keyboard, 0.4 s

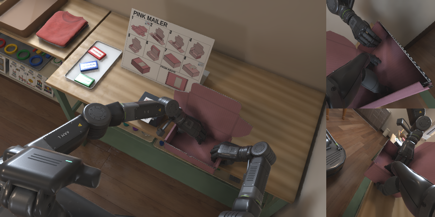R 251 1163 479, -11 99 6, -89 -13 44, 14, tips 16 39 122, 21 68 125, 4 68 125, -13 70 121, -27 69 109. L 134 1167 597, 9 98 15, -88 1 47, 84, tips 15 3 125, 21 -96 126, 4 -96 126, -12 -97 121, -27 -96 107. Base. Camera 1924, 1 84 54, 100 -1 0

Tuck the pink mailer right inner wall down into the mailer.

R> d1 x14 thumb 1 6 -3 index 0 -5 -1 middle 0 -3 0 ring 0 -3 -1 little 0 -2 0 L> x16
